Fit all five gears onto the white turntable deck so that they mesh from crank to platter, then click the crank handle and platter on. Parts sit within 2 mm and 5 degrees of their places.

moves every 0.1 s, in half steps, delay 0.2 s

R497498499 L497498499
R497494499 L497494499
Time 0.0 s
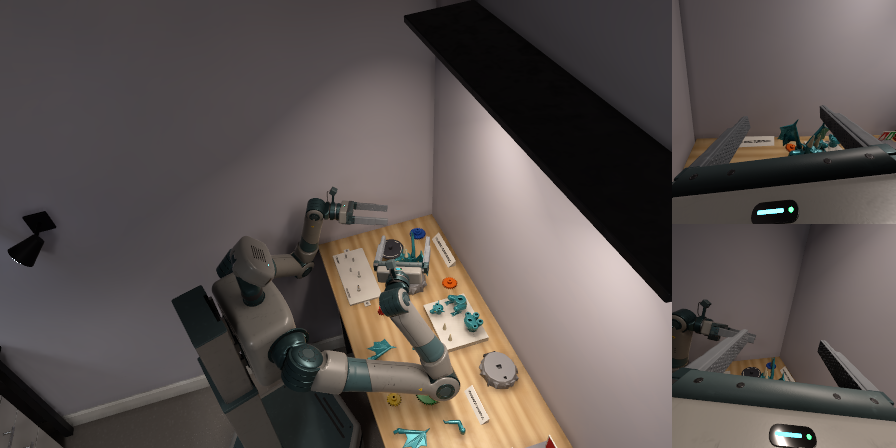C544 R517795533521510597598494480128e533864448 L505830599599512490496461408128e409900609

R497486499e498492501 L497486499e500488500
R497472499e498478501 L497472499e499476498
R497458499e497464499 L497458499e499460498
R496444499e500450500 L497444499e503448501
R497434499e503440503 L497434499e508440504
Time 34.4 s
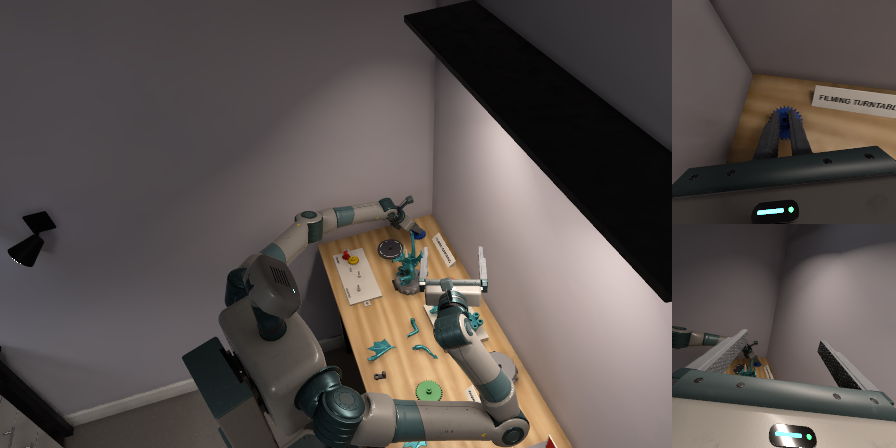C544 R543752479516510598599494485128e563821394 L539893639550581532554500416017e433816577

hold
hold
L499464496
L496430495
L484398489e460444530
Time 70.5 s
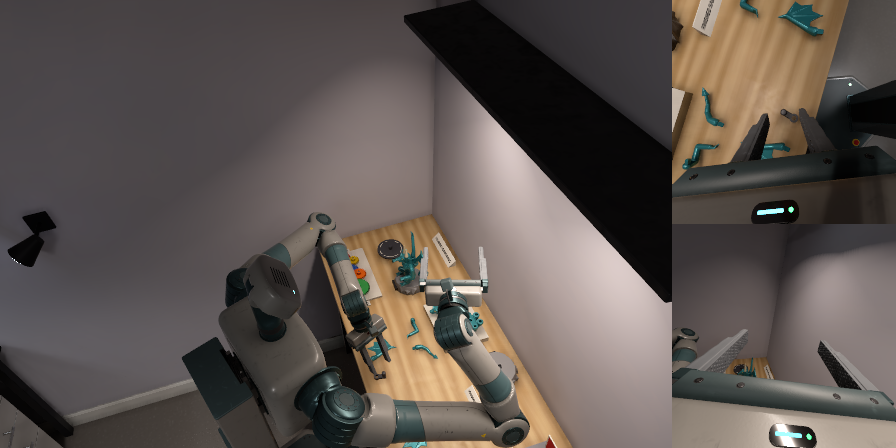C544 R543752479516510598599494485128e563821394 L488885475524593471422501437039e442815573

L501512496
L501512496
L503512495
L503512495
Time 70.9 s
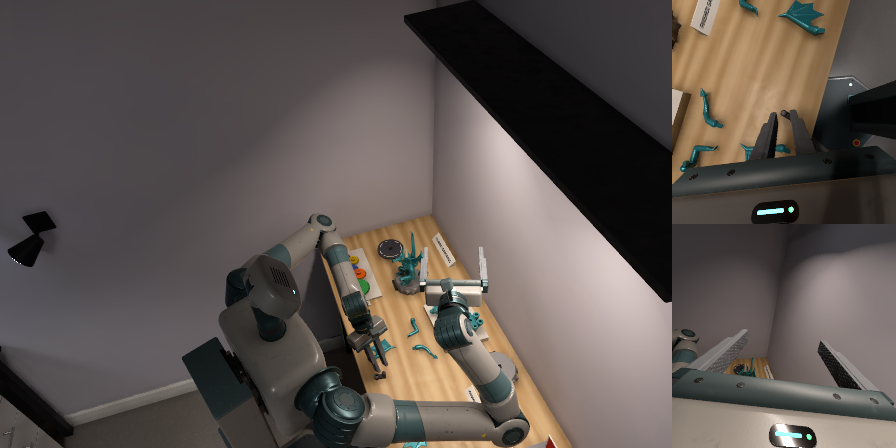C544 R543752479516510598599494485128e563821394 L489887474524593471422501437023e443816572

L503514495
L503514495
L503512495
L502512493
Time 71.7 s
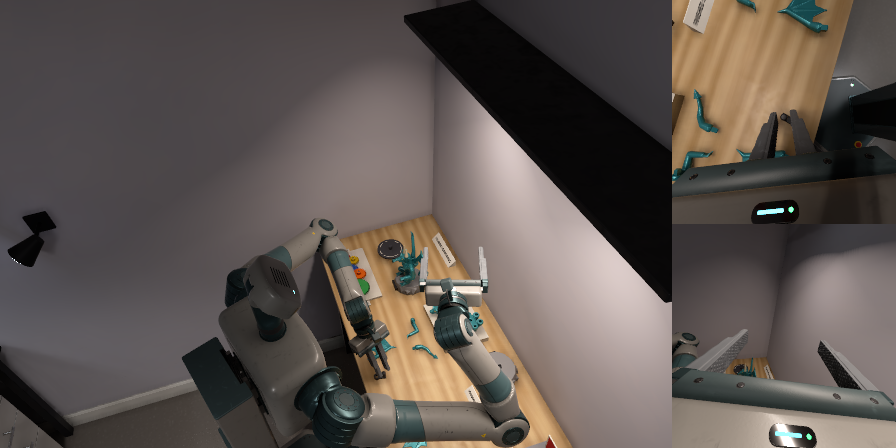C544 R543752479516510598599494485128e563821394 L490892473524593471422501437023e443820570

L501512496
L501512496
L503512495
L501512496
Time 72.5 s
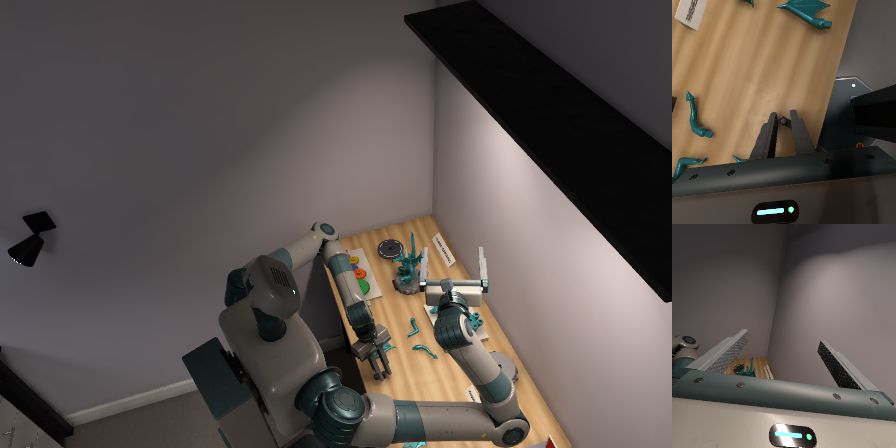C544 R543752479516510598599494485128e563821394 L491896471524593471422501437023e444824569

L497498499500500500477
hold
hold
hold
hold
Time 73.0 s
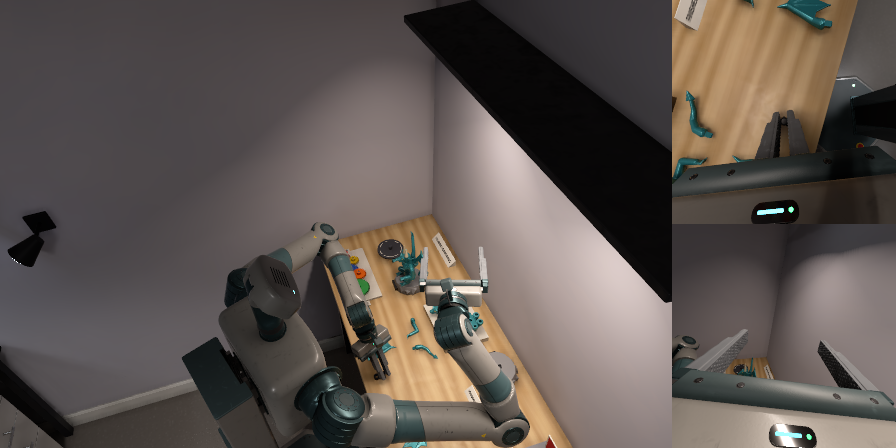C544 R543752479516510598599494485128e563821394 L491896471524593471422500437012e444824568

hold
L498464501500496500500e510474505
L499428504500492500500e515452512
L503396527500484500500e506430523
L507390552500478500500e484420539
L511408589500472500500e448422553
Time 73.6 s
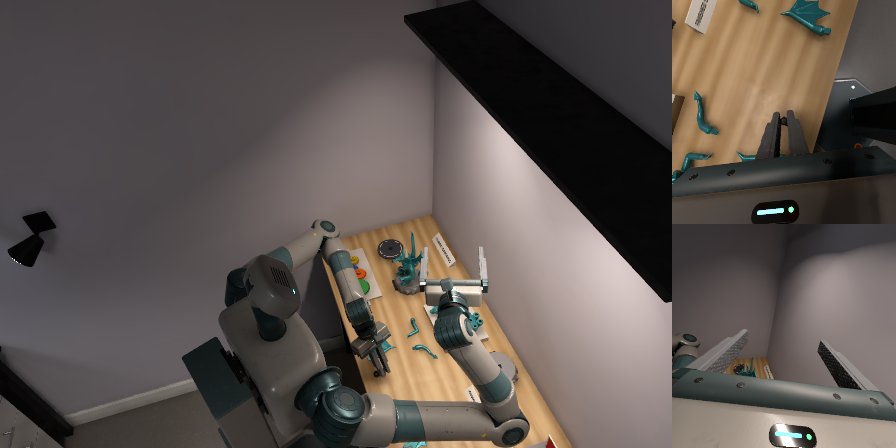C544 R543752479516510598599494485128e563821394 L492889472525593472424500435012e445821569

L514434618500468500500e417432562
L515460638500464500500e394446561
L516474647500462500500e386456555
L512484650500460500500e383462548
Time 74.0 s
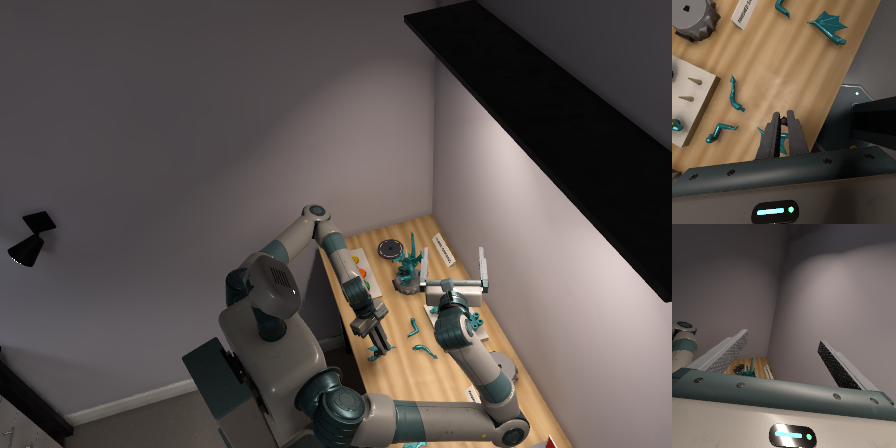C544 R543752479516510598599494485128e563821394 L494876486529593476435500424012e439809576

L509488651500458500500e386468538
L503490653502458499500e388472531
L499490652502456499500e393474526
L492490652502456499500e395474521
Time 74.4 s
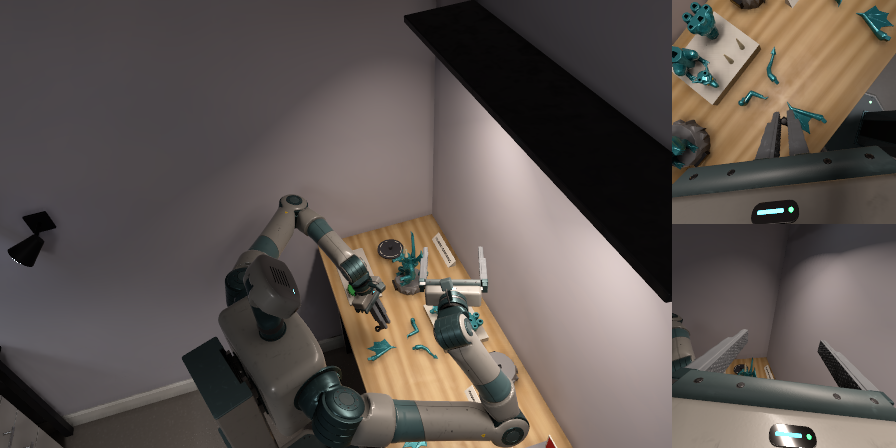C544 R543752479516510598599494485128e563821394 L496873510533593482454500411012e420802585

L487492650502454499500e399480515
L479494651502454499500e404480509
L475494650502454499500e409480505
L468496650500454500500
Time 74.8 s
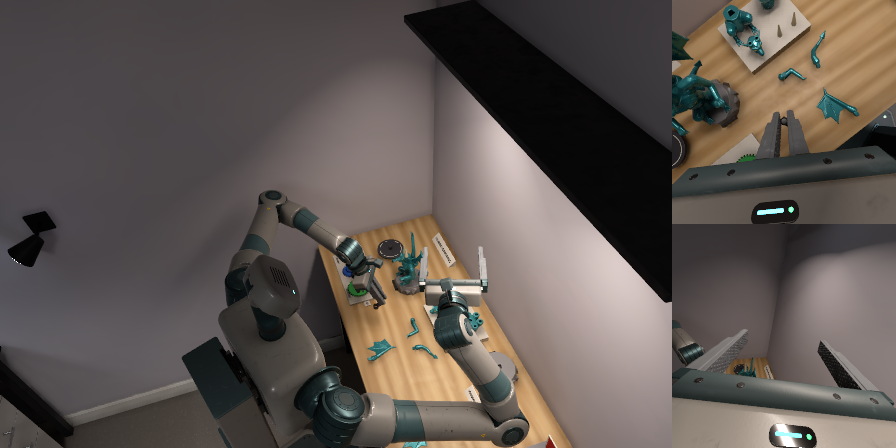C544 R543752479516510598599494485128e563821394 L494872535537593491477500403012e402798588

L466496649500454500500
L459498647500454500500
L454498644502456499500
L447500642502456499500
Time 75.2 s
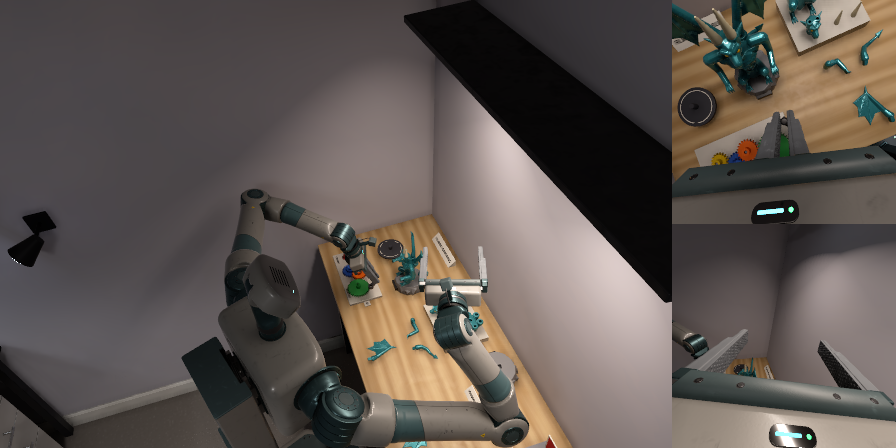C544 R543752479516510598599494485128e563821394 L489871559537593500502500400012e387795589

L442500640502458499500e434486491
L437502639502460499500e435482490
L432502637502462499500
L429504634502464499500
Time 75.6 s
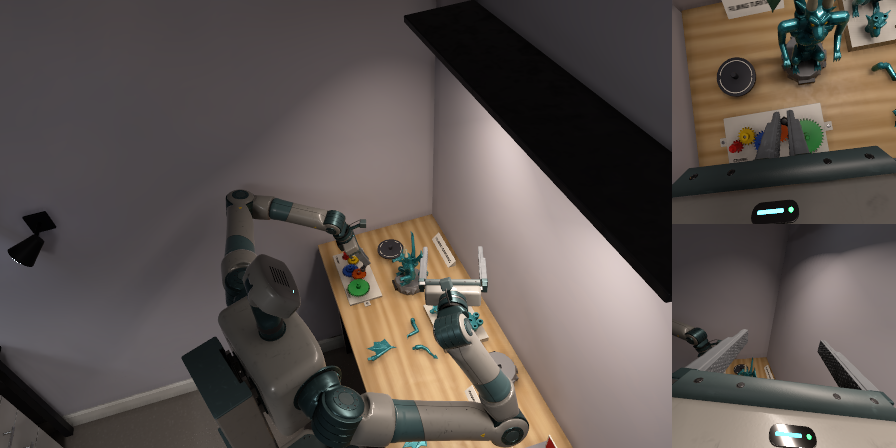C544 R543752479516510598599494485128e563821394 L481872582537593510526500403012e375793587

L425508629500464500500
L428516619500468500500
L436524606500474500500
L453534575503482501500
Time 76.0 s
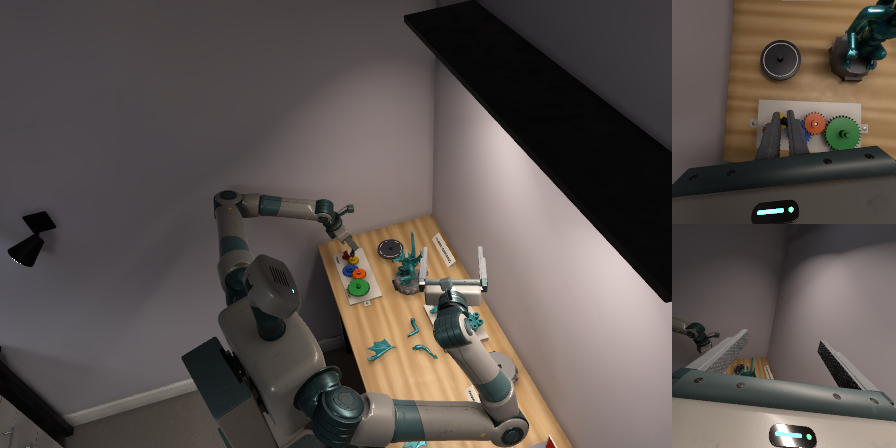C544 R543752479516510598599494485128e563821394 L469873604534593517545499411012e365791585

L471538546503488501500
L486530520
L496516506
hold
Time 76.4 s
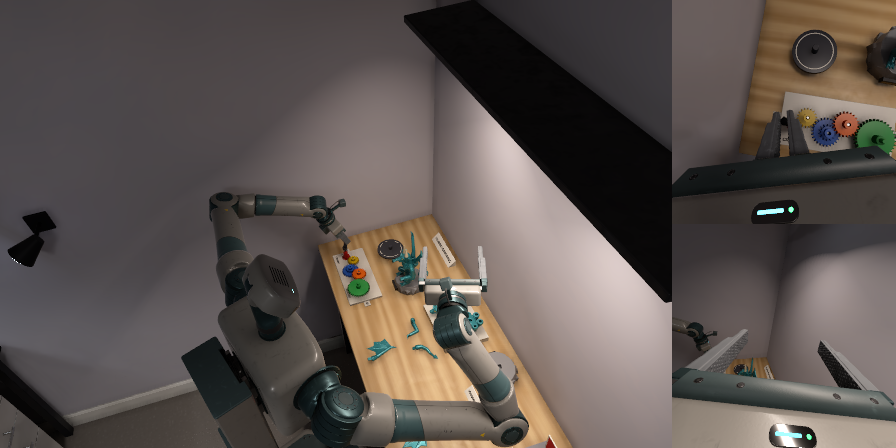C544 R543752480516510598599494485128e563821394 L462879616532593520554500416012e361792584

hold
L499498496
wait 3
L501496496
hold
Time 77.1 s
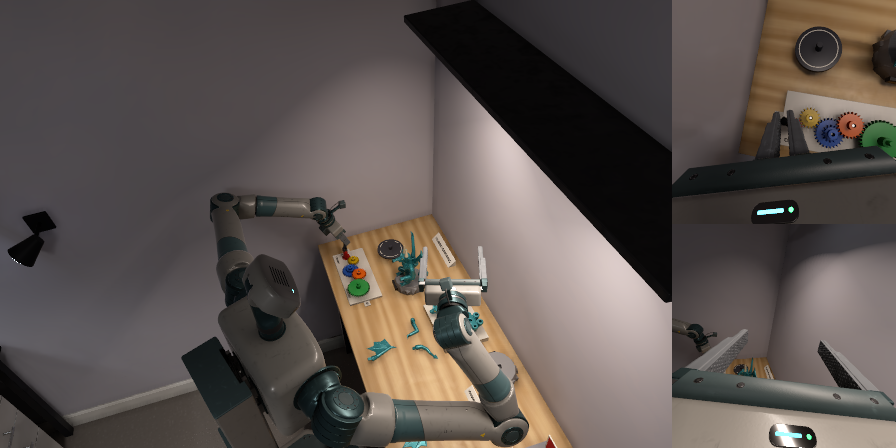C544 R543752479516510598599494485128e563821394 L462880617531593521555500416012e361792584

L501496496
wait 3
L501500497
L501504497
L501508497
L499510498
L499510498
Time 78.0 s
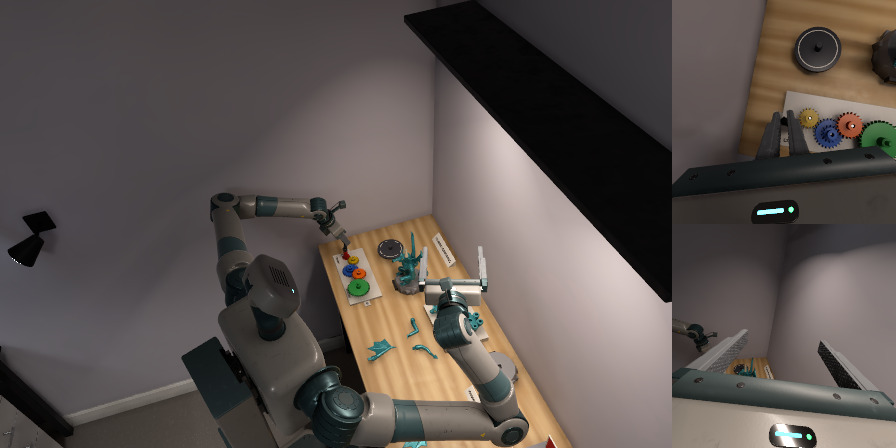C544 R543752479516510598599494485128e563821394 L462881617531593521555500416012e361792584

L499510498
L499512498
hold
L499506498
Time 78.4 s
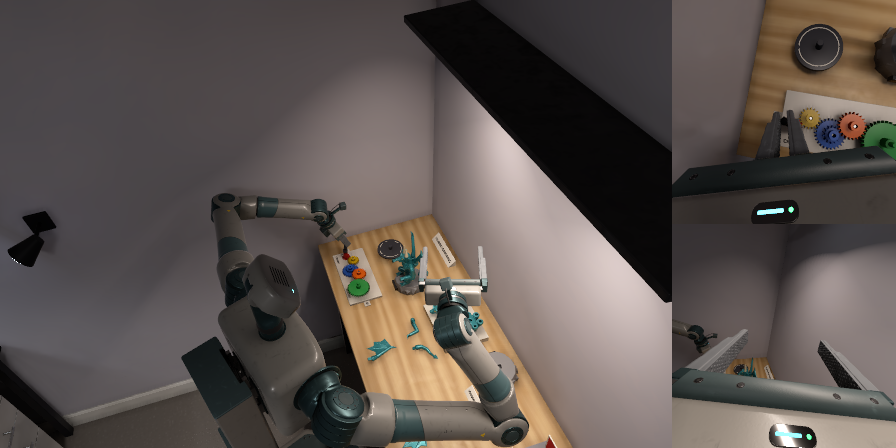C544 R543752479516510598599494485128e563821394 L462883617531593521555500416012e362793584

hold
hold
L501498496
hold
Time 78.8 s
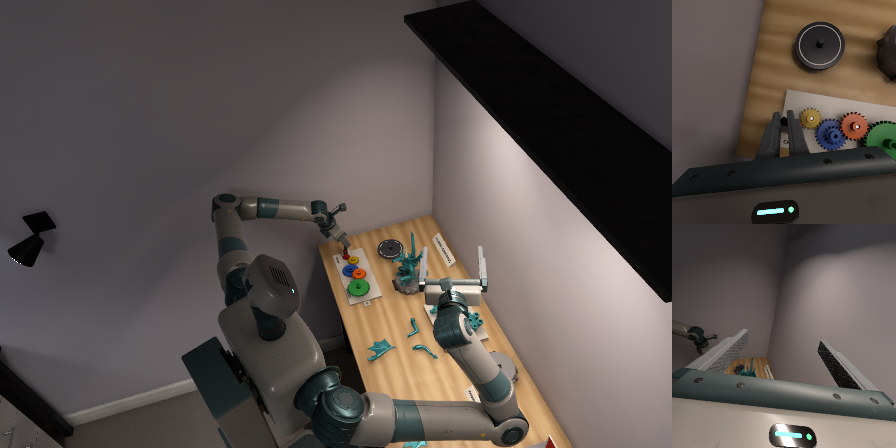C544 R543752479516510598599494485128e563821394 L462884617531593521555500416012e362794584

L501498496500500500514
hold
hold
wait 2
L499496498
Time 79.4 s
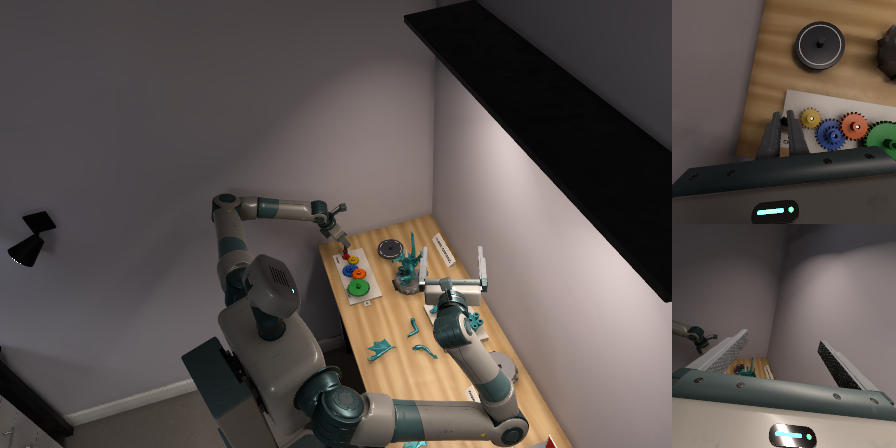C544 R543752479516510598599494485128e563821394 L462884617531593521555500416023e362794584

L497492499
L497478497497500505500
L496464493493500511500e517482507
L494464489486500522500e542486513
L490472484480498530500
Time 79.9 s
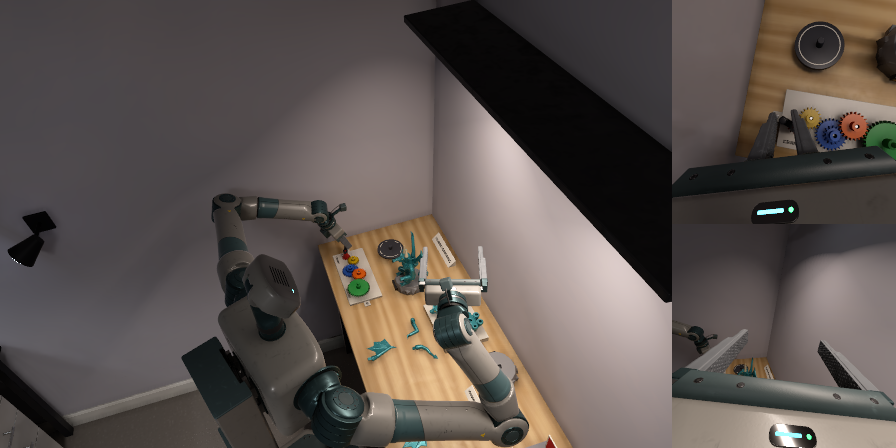C544 R543752479516510598599494485128e563821394 L462884617531593520555500416026e362793584

L491484480477498537500
L489492474477498537500
L491496467479500532500
L492500463484500527500
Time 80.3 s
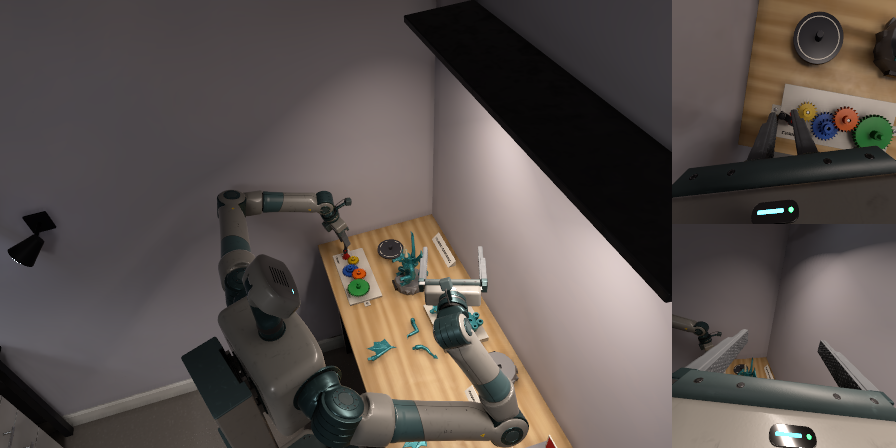C544 R543752479516510598599494485128e563821394 L461879615518598512555500417026e369791586

L494498470489500516500
hold
hold
L499498496501500502500
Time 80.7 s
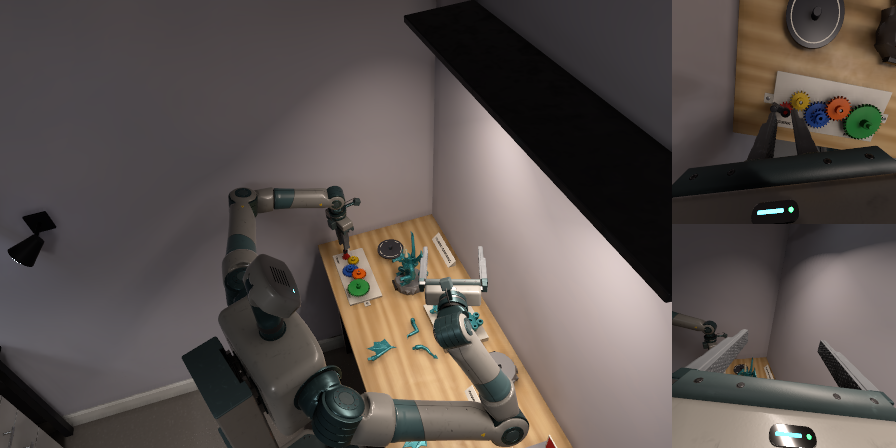C544 R543752479516510598599494485128e563821394 L460879610502600501555500417026e378792588

hold
hold
hold
L499504498500500500474
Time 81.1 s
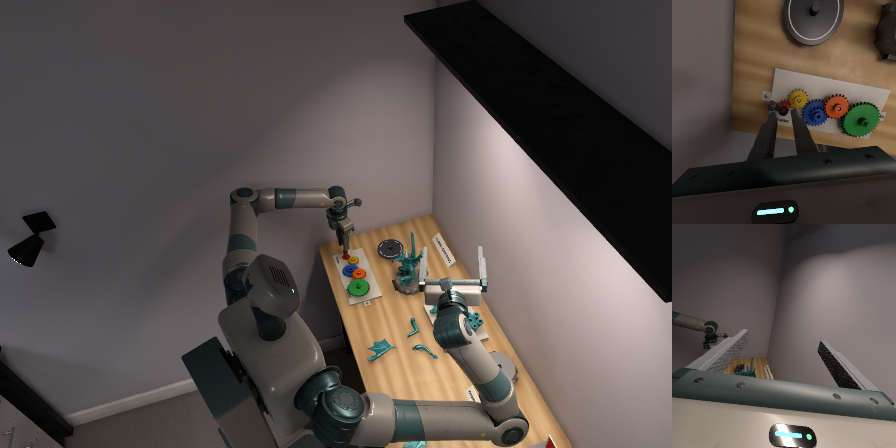C544 R543752479516510598599494485128e563821394 L459879609500600500555500417026e379792588

L500512500
L500520500
L502524499
L501524497
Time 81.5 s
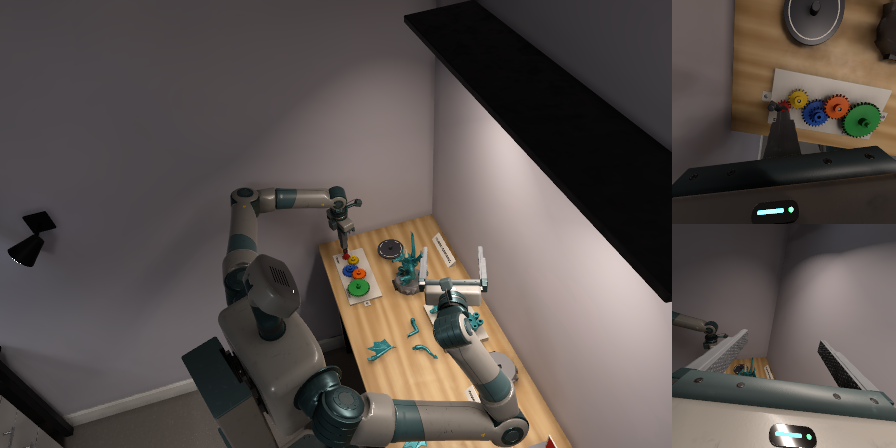C544 R543752479516510598599494485128e563821394 L460880609500600500555500417000e379792588

L499522498
L499520496
L499520498
L499520498
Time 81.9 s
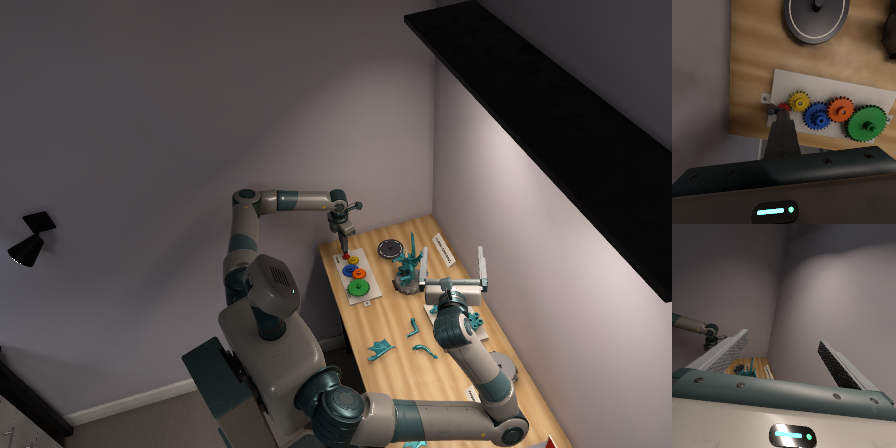C544 R543752479516510598599494485128e563821394 L460884610500600500555500417000e380794588

L499524498
L499530498
L499534498
hold
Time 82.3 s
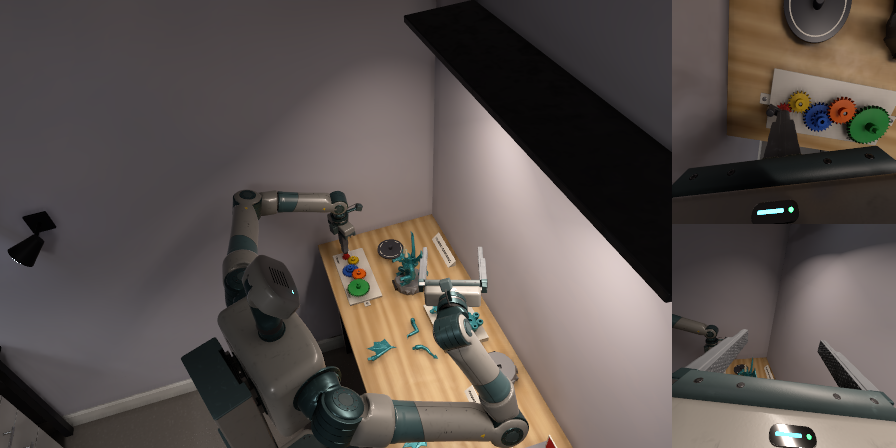C544 R543752479516509598599493485128e563821394 L460886610500600500555500417000e381795588

L498532501
L498520501
L498506501
L498490501
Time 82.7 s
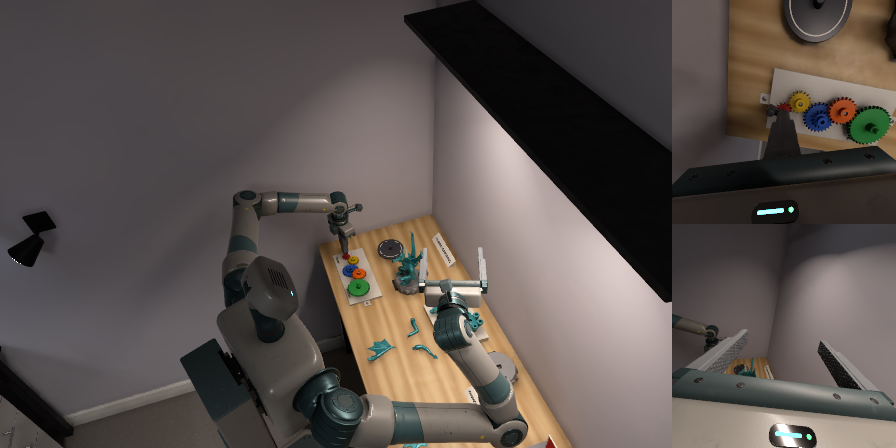C544 R543752478516509598599494485128e563822394 L460886609500600501555501417000e381795588

L499474498
L499470498
hold
hold
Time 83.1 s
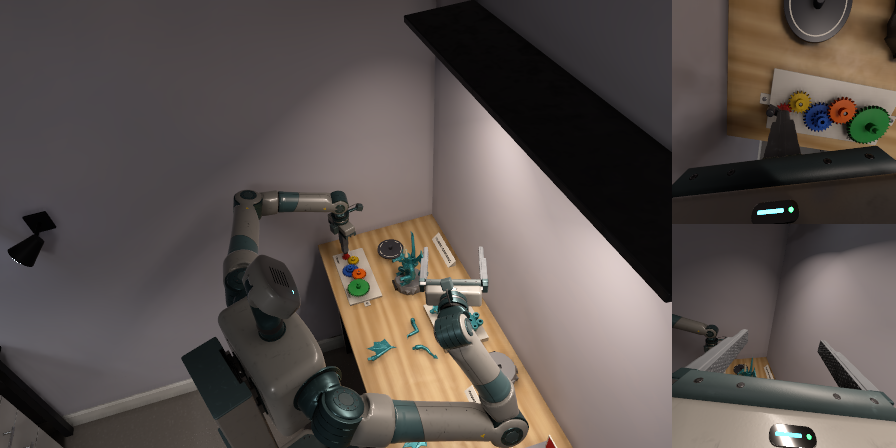C544 R543752480516510598599494485128e563821394 L460886610500600500555500417000e381795588

hold
hold
hold
hold
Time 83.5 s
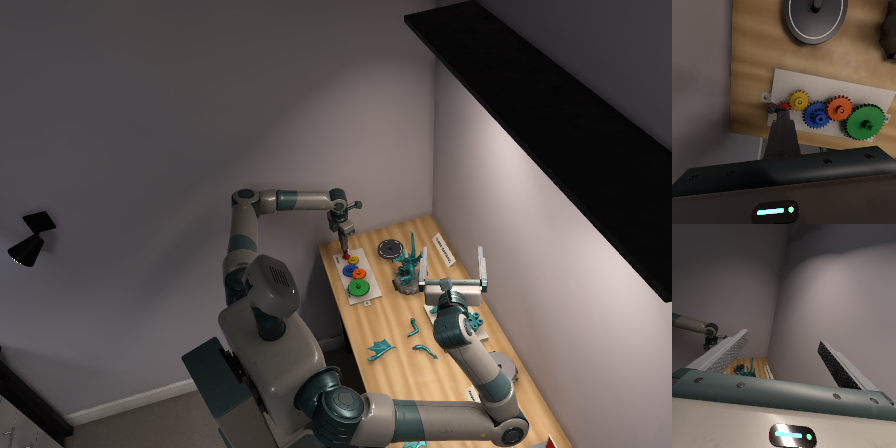C544 R543752479516510598599493485128e563821394 L460883610500600500555500417000e380794588

L516468499503500497532
L537440498506500492500e514480504
L580436500512500479500e525482504
L615454503520500470500e537494504
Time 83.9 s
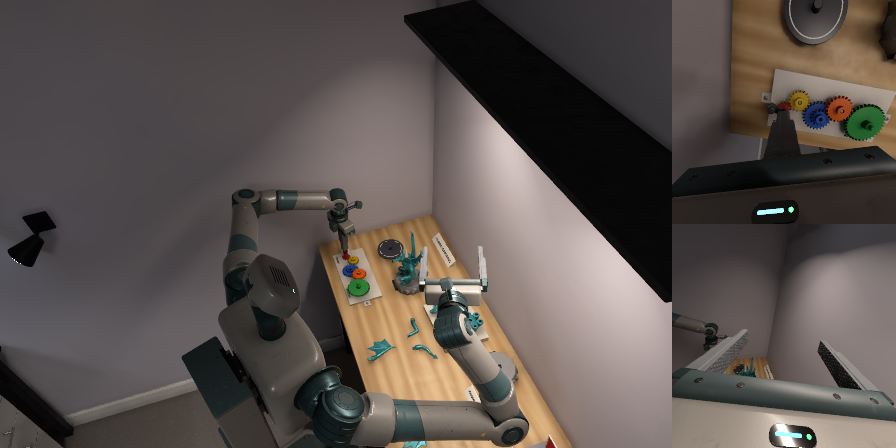C544 R543752480516510598599494485128e563821394 L460882610500600500555500417007e380793588

L639480506525502462500e541508503
L645500506528502457500e545520502
L644516507528502457500
L633530508526502458500
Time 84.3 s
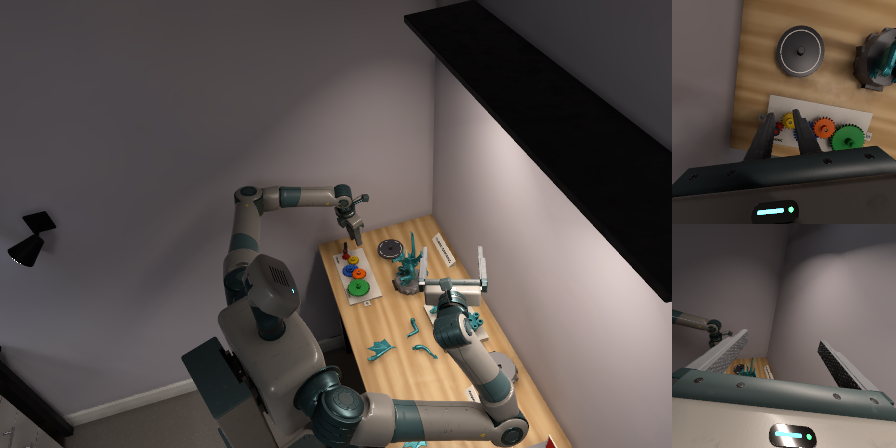C544 R543752479516510598599494485128e563821394 L476874611514599509555500417032e384792589

L609542510521502468500
L578548512513500477500
L545536508508500487500
L520522504
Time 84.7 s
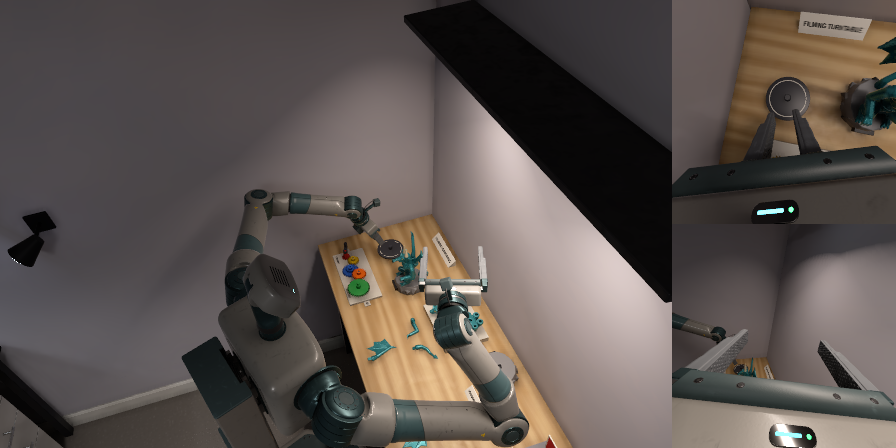C544 R543752479516510598599494485128e563821394 L497878613535591523554500416032e391797589

hold
hold
hold
hold
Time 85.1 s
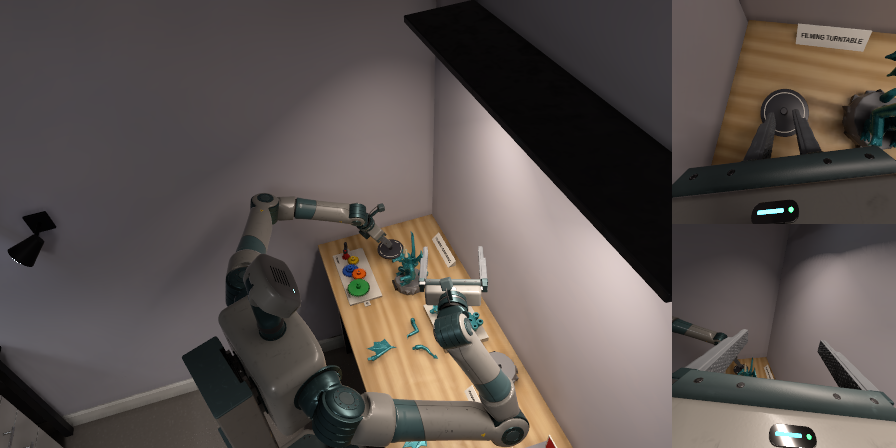C544 R543752479516510598599494485128e563821394 L503883614539588526554500416032e394800588

L508512504500500500497
L516528509500500500497
L521540512
L523544513
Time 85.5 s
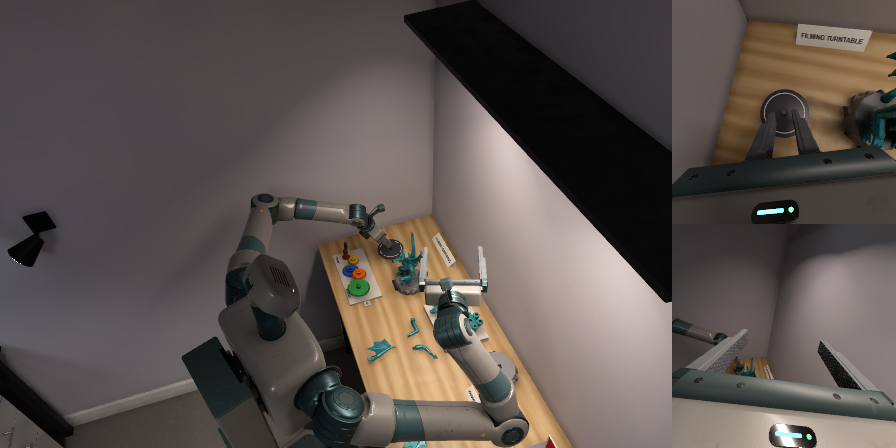C544 R543752479516510598599494485128e563821394 L504884614540588526554500416029e395801588

L518538511
L515530508
L508516504
hold
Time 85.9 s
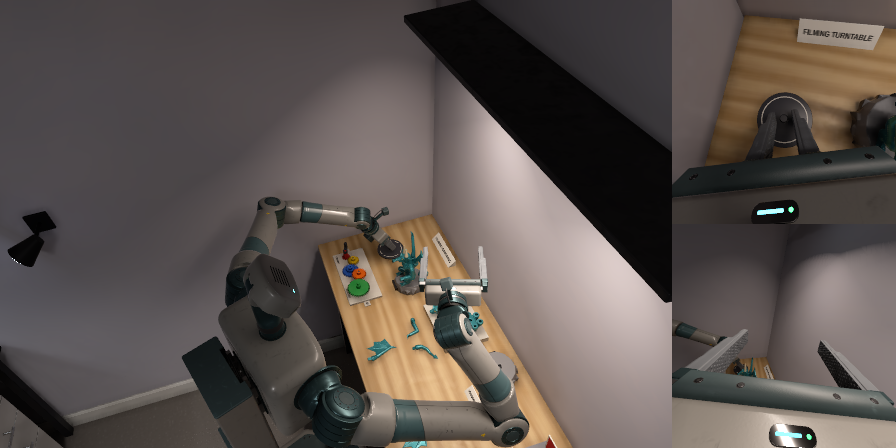C544 R543752479516510598599494485128e563821394 L507891617540588526554500416029e400804587

hold
hold
L499498498500500500471
hold
hold
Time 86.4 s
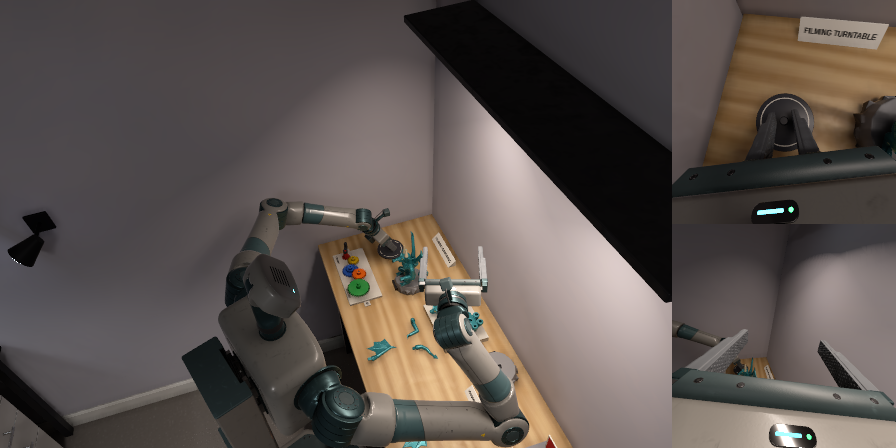C544 R543752479516510598599494485128e563821394 L508893617540588526554500416029e401806587

hold
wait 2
L497464499
L495430497e490464508
L478396492
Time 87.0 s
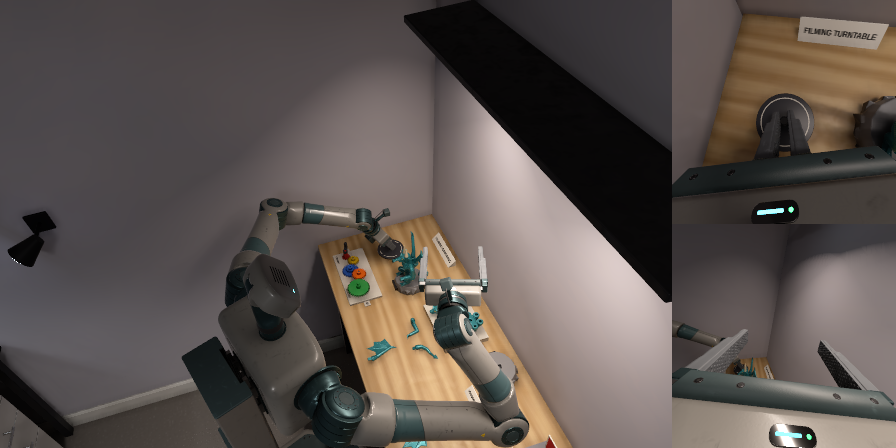C544 R543752479516510598599494485128e563821394 L508893617540588526554500416014e401806587

L454386484
L421400474
L396424466
L378450457
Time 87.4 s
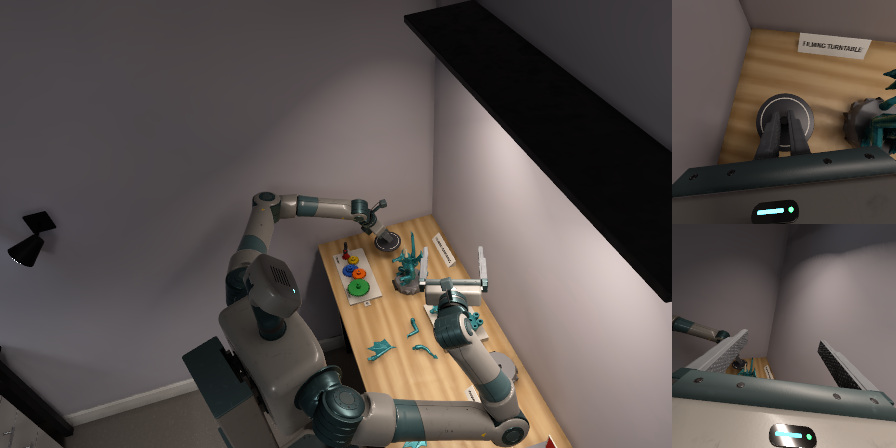C544 R543752479516510598599494485128e563821394 L504878616540588526554500416014e396799588

L372468446
L380480426
L393486407e405482481
L419494386e432486485
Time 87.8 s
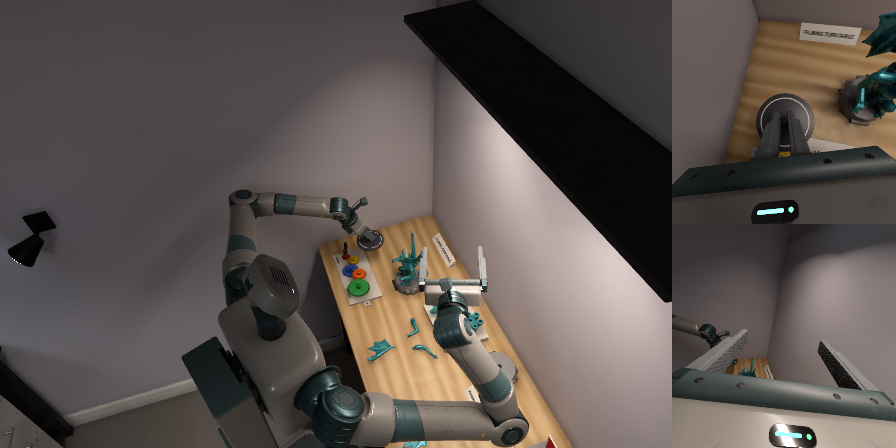C544 R543752479516510598599494485128e563821394 L485870609540588526554500416014e377794588

L444500371
L470508360
L488514356
L501522365
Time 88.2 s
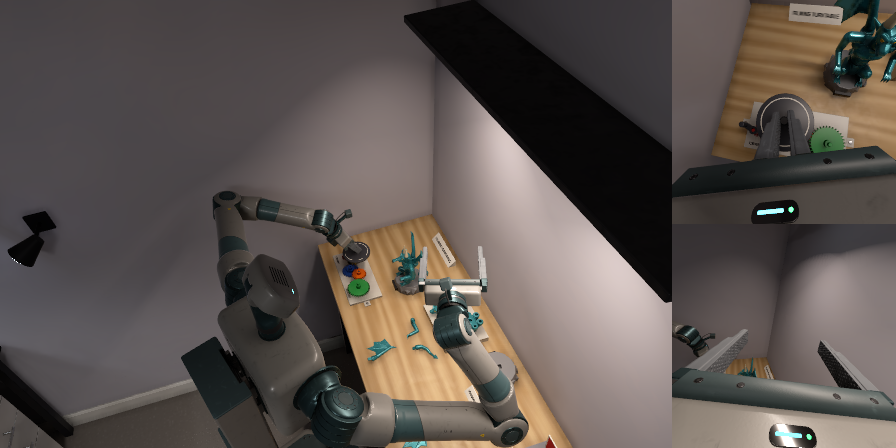C544 R543752479516510598599494485128e563821394 L473869592540588526554500416014e364791585

L505530382
L505538414e549532507
L503540446e535524505
L499530473
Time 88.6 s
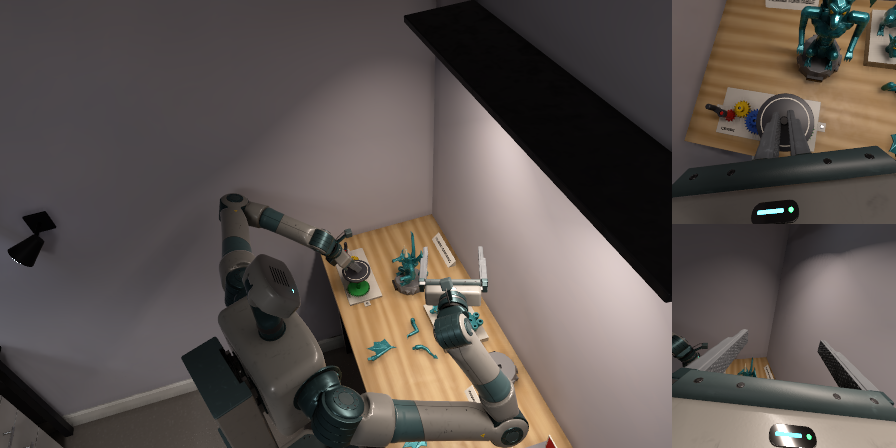C544 R543752479516510598599494485128e563821394 L473873571540588526554500416014e368795585

hold
hold
hold
L499498498
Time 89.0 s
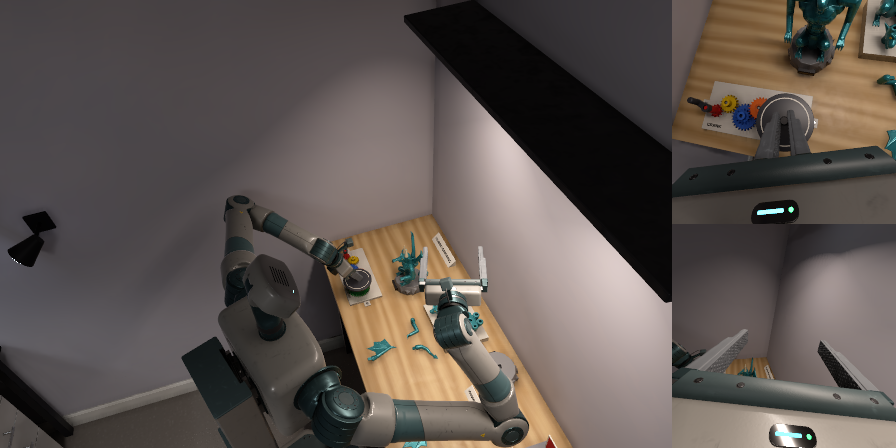C544 R543752479516510598599494485128e563821394 L473878567540588526554500416014e372798586

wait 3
L499500498
L502502499
L502506499
L500508500
L499510498
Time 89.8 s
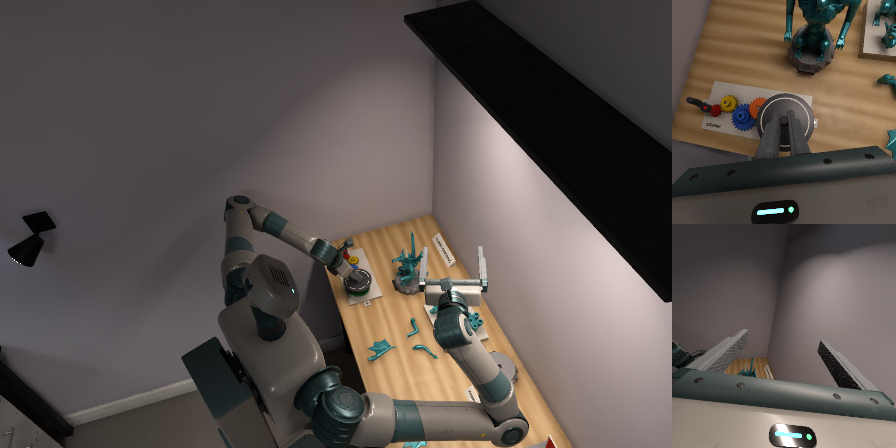C544 R543752479516510598599494485128e563821394 L473878567540588526554500416014e373799586

L497510499
L499510496
L499510498
hold
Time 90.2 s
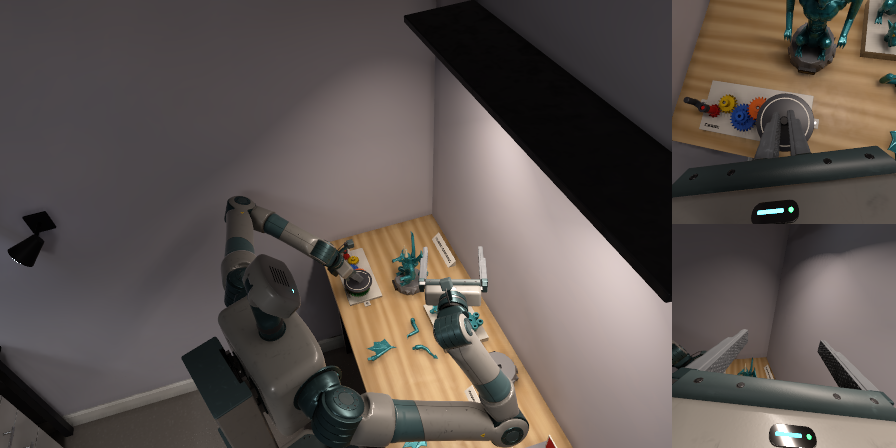C544 R543752479516510598599494485128e563821394 L473880567540588526554500416014e373799586

L499502498
hold
hold
L499508498
L499516498
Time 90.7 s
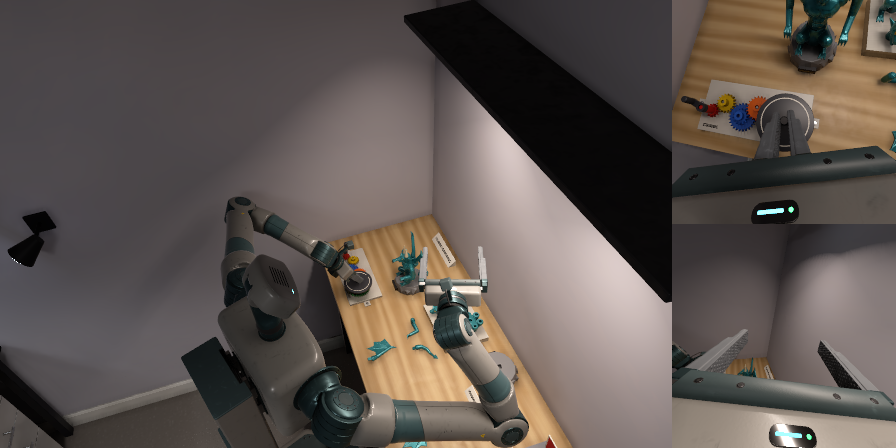C544 R543752479516510598599494485128e563821394 L473881567540588526554500416014e373800586

L499522498
L499528498
L499534498
L499538498
hold
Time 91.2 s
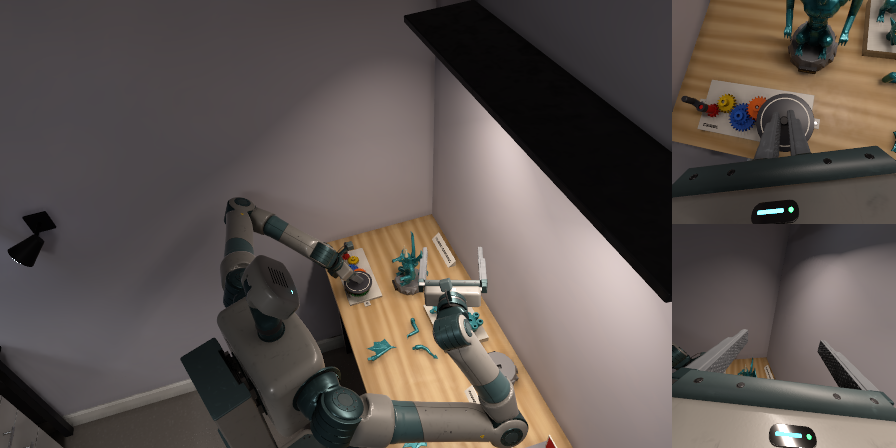C544 R543752479516509598599493485128e563821394 L473881567540587527555501416014e373801586

L499536498
L499524496
L499512496
L499504496
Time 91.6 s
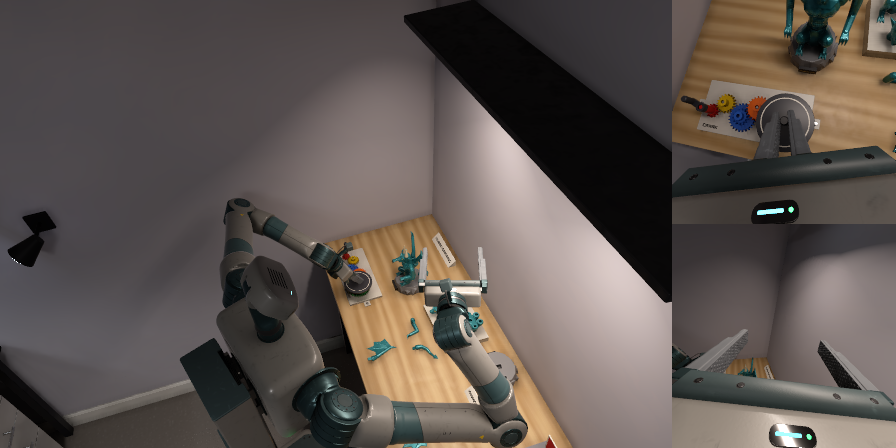C544 R543752479516509598599494485128e563822394 L473882567541587527555501416015e373801586

L499496496
L499494496
hold
hold
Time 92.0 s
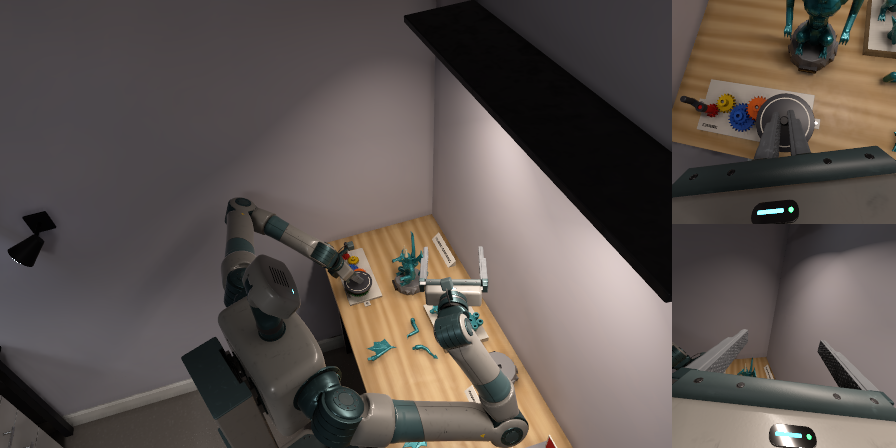C544 R543752480516510598599494485128e563822394 L474882567540588526554500416015e373801586

hold
hold
hold
L499498496500500500540
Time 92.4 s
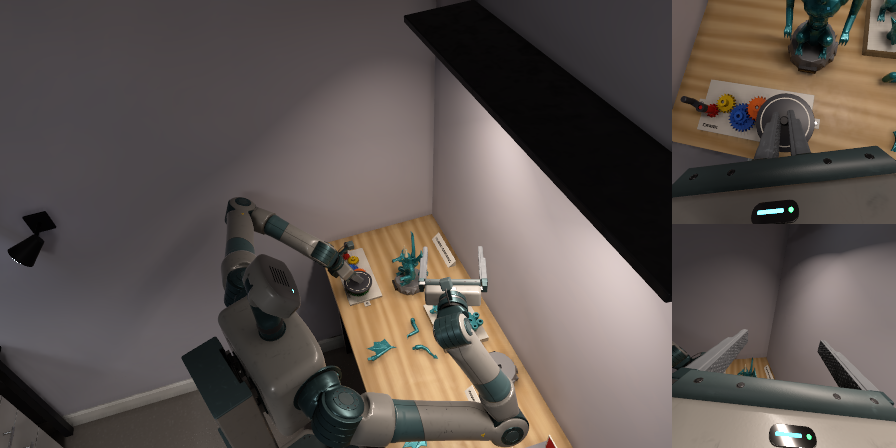C544 R543752479516510598599494485128e563821394 L474881567540588526554500416015e373801586

L499496496500500500540
L499496496500500500540
L499498498
hold
